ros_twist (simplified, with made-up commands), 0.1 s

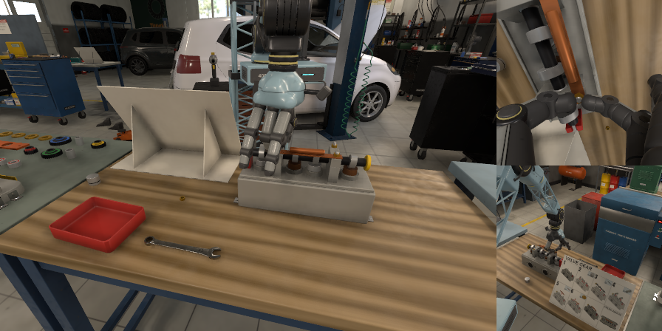R 714 -146 161, 0 0 -100, 75 -66 0, 6, tips 0 -16 157, 30 105 171, 0 13 159, -30 104 172. Base. Camera 1221 -312 394, -87 16 -47, 18 98 0

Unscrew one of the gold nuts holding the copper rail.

twist: {linear: {x: -0.001, y: 0.005, z: 0.002}, angular: {x: -0.04, y: -0.01, z: 1.73}}
gripper: {position: 0.000}
thumb: {thumb_x: 0.000, thumb_y: 0.000, thumb_z: 0.000}
index: {index_x: 0.000, index_y: -0.018, index_z: 0.005}
middle: {middle_x: 0.000, middle_y: 0.010, middle_z: 0.005}
ring: {ring_x: 0.000, ring_y: -0.012, ring_z: 0.005}
cmd_vel: {linear: {x: 0.000, y: 0.000}, angular: {z: 0.00}}
